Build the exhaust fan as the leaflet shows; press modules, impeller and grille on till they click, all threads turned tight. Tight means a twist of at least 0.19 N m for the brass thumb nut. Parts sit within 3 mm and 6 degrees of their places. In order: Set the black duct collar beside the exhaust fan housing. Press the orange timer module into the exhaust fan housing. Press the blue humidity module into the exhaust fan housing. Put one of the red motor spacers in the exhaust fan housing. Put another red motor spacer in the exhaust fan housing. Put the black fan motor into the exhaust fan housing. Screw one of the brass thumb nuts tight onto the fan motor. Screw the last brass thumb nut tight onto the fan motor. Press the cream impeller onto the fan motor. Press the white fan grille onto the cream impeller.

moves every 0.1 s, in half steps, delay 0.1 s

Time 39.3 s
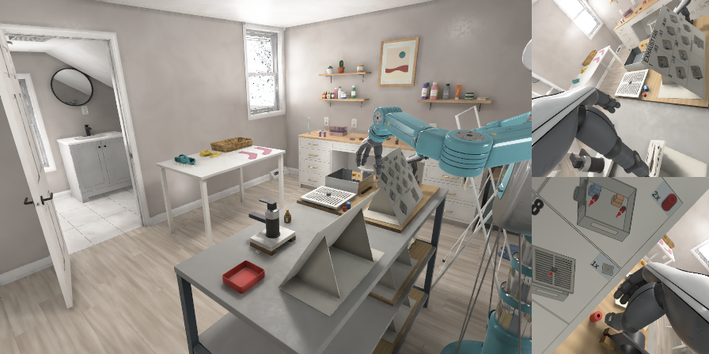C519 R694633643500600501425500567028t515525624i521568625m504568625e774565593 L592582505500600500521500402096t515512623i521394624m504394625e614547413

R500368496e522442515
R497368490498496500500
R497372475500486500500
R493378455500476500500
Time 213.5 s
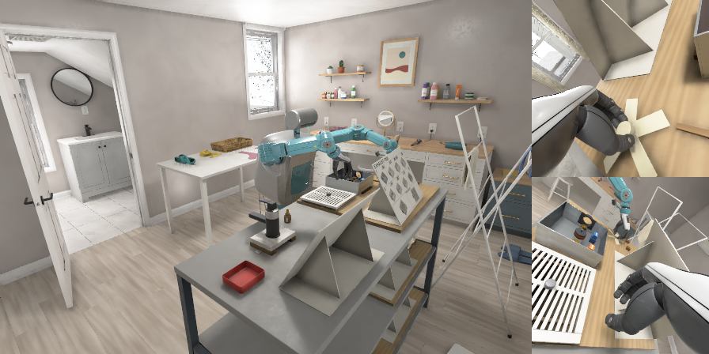C519 R588619592500600500591500541029t514524624i521569625m504568625e498586591 L693656676500600500478500598022t515472624i521435625m504435625e656597762

L500470500
L500460500
L500456500
L499464501
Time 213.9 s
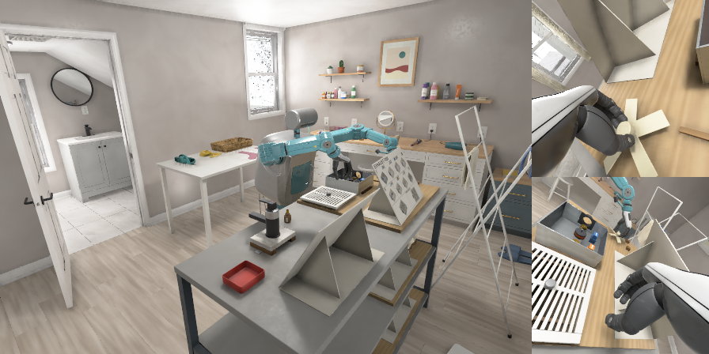C519 R588619592500600500591500541029t514524624i521569625m504568625e498586591 L693650676500600500478500598022t515472624i521435625m504435625e655594762

L500478500
hold
L500498500
hold
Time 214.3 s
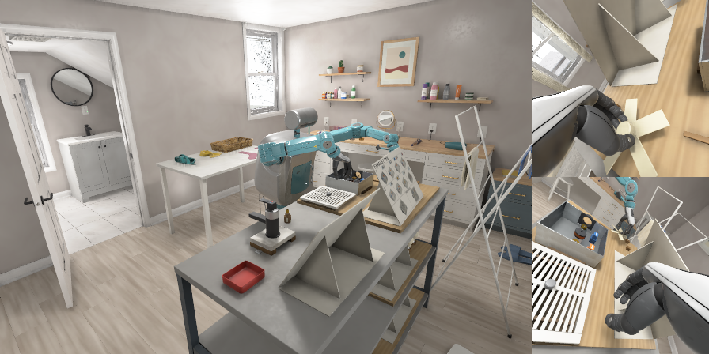C519 R588619592500600500591500541029t514524624i521569625m504568625e498586591 L693646676500600500478500598022t515472624i521435625m504435625e655594762

hold
L490482498500502500500
L476462498500504500500
L441450492500508500500e490468512
L406450486501512501500
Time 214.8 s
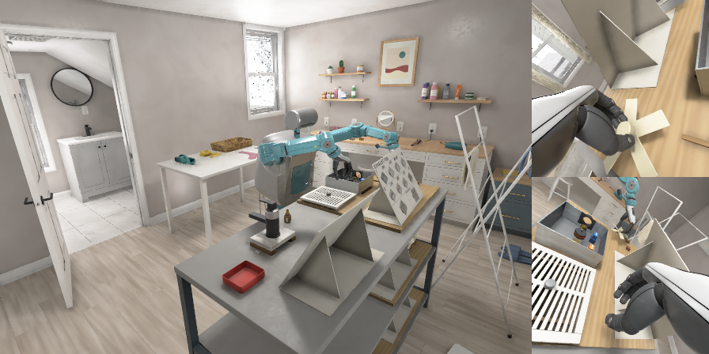C519 R588619592500600500591500541029t514524624i521569625m504568625e498586591 L689641675500600500480500598022t515472624i521435625m504435625e654590764

L380460482500514503500
L370474483499516501500
L368484483499518501500
L368488483500518500500e492474497
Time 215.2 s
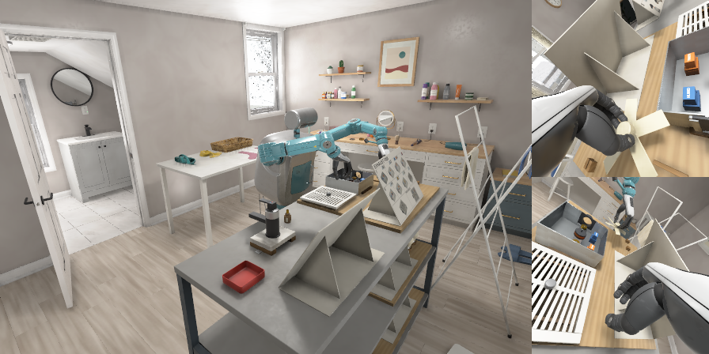C519 R588619592500600500591500541029t514524624i521569625m504568625e498586591 L664633672500600499491501600022t515472624i521435625m504435625e652586768

L368492480501518501500e492468486
L369496482500516503500e492468477
L380502485500516503500
L396506487500514503500
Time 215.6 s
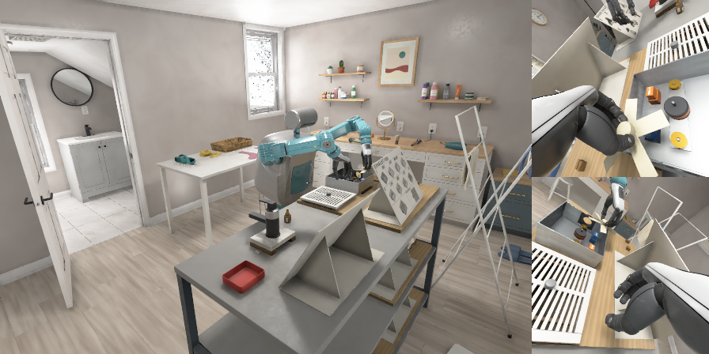C519 R588619592500600500591500541029t514524624i521569625m504568625e498586591 L636632669500600500503500600022t515472624i521435625m504435625e650579763

L416514488500512503500
L437518490499508501500
L462522494t501478493
L483522499500502500500
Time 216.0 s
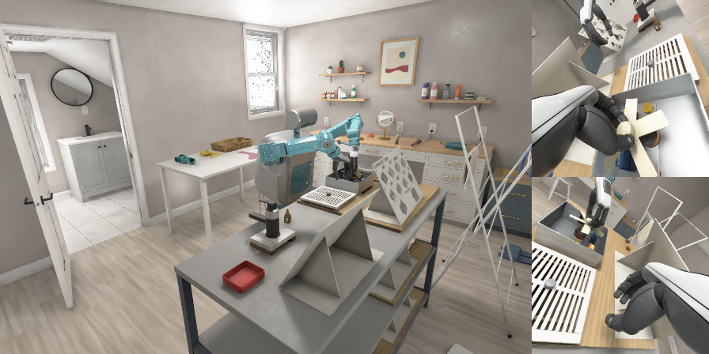C519 R588619592500600500591500541029t514524624i521569625m504568625e498586591 L620635667500600499510501599022t515472624i521435625m504435625e650577757

L496514501
hold
L500500500
hold
hold
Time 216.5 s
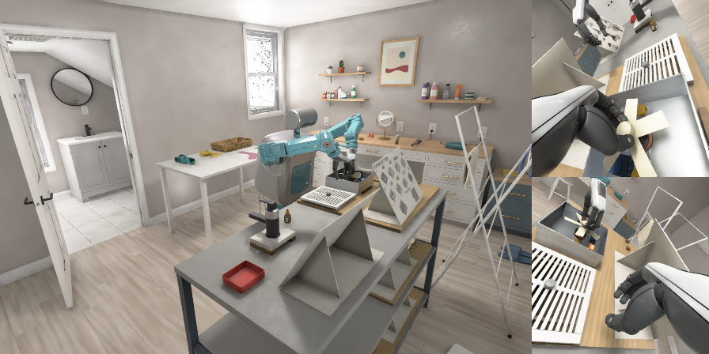C519 R588619592500600500591500541029t514524624i521569625m504568625e498586591 L619638667499600500511500599022t515472624i521435625m504435625e650577757

L500504500e499496501
L500508503497498500500e497496503
L500510503
L501508501500498500500
L500508500
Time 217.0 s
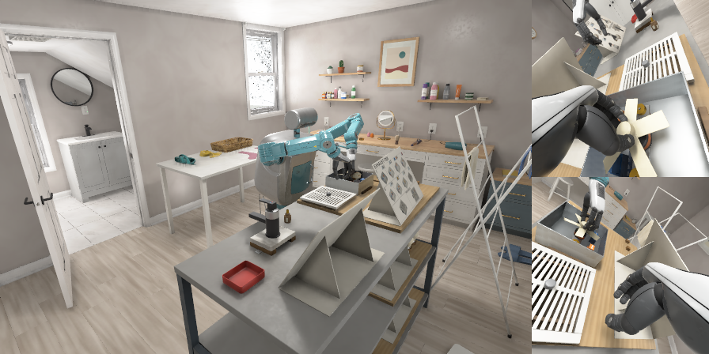C519 R588619592500600500591500541029t514524624i521569625m504568625e498585591 L619639667500600498510502600022t515472624i521435625m504435625e650577757

L499508499
L500508500
L500508500
hold
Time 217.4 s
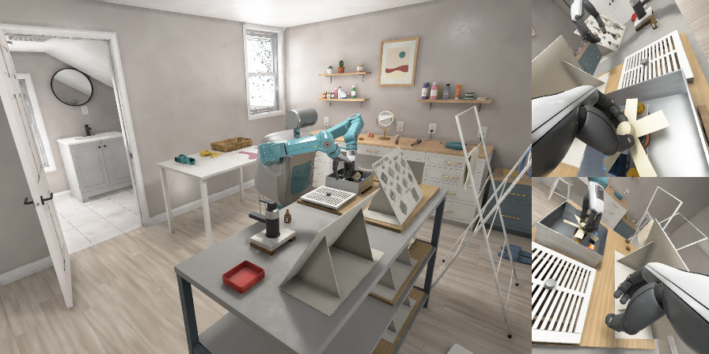C519 R588619592500600500591500541029t514524624i521569625m504568625e498586591 L619641667500600499509501600022t515472624i521435625m504435625e650577757

hold
hold
L500502500
L500504500
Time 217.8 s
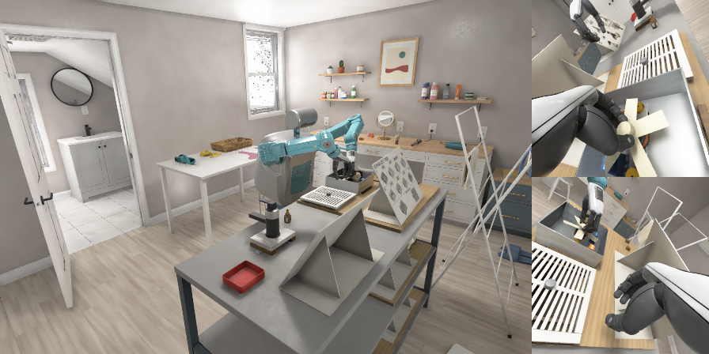C519 R588619592500600500591500541029t514524624i521569625m504568625e498585591 L619641667500600499509501600022t515472624i521435625m504435625e650578757

L500508500
L500512500
L500514500
L500516500
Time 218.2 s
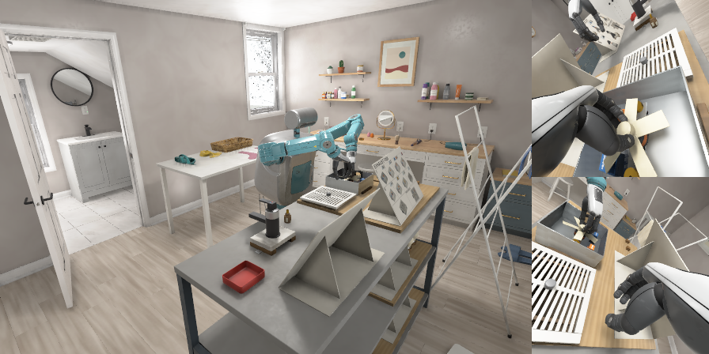C519 R588619592500600500591500541029t514524624i521569625m504568625e498585591 L619643667500600499509501600022t515472624i521435625m504435625e651578756

L501520501
L501522501
L501524501
L501520501
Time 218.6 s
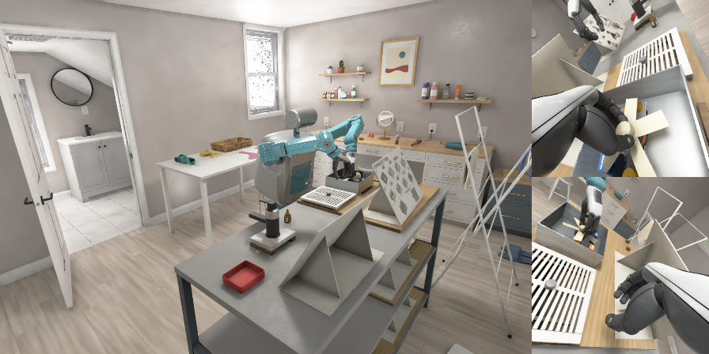C519 R587619592500600500591500541029t514524624i521569625m504568625e498585591 L619644667500600498509502600022t514472624i521436625m504435624e651579756

L501510501
L501498501
L501494501
L501494501
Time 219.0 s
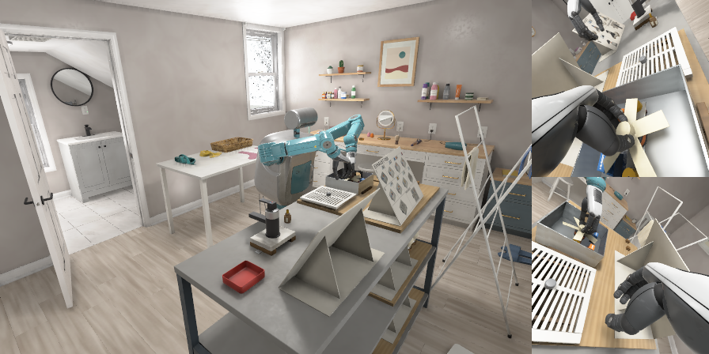C519 R588620591500600500591500541029t514524624i521569625m504568625e498586591 L619643667500600499509501600022t514472624i521435625m504435625e651579756

hold
L501494499
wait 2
R495500515500502500500t501494500i500506500m500507500 L500498500t501489497i500508498m500504499
R490502536500504500500t501493500i500507500e479492503 Lt499500500i500501500m500501500
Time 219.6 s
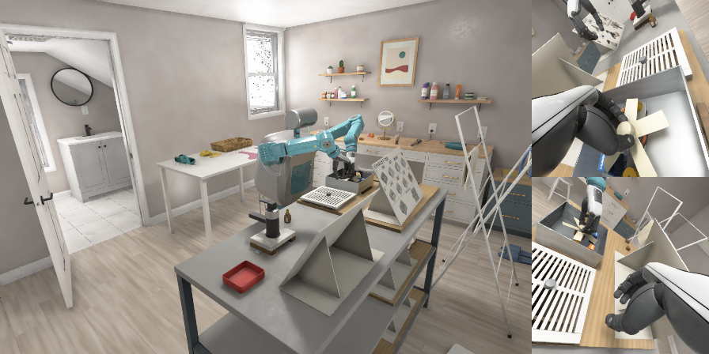C519 R588619592500600500591500541029t514524624i521569625m504569625e498585591 L619643667499600499509501600022t515472624i521435625m504435625e651579756

R482508563500506500500e467488506 L501500501t500501500i500499500m500499500
R475516585500508500500 L501498501t500501500i500498500m500498500
R472532596500508500500 L501486501t500501500i500498500m500498500
R473550595500508500500 L501468501t500502500i500498500m500497500e491484508
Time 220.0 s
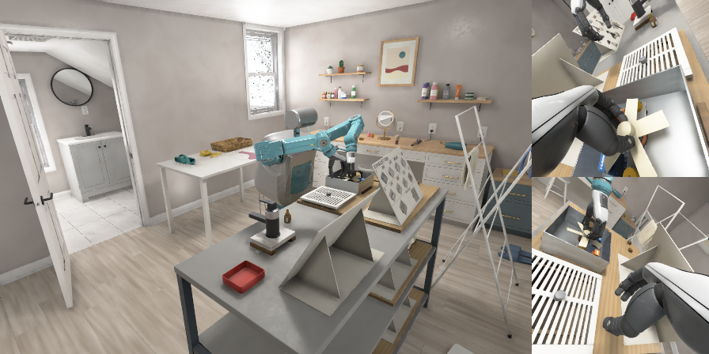C519 R584622606500600500593500537043t515518624i521576625m504575625e491584592 L619643667500600499509501600027t515474624i521432625m504433625e651578757

R478570580500506500500 L508450506t500507500i500493500m500494500e489482518
R483582559503504500500 L522438512500502500500i500494500m500494500e492490532
R490578536503504500500 L551436529500504500500
R495568518 L576444544500506500500
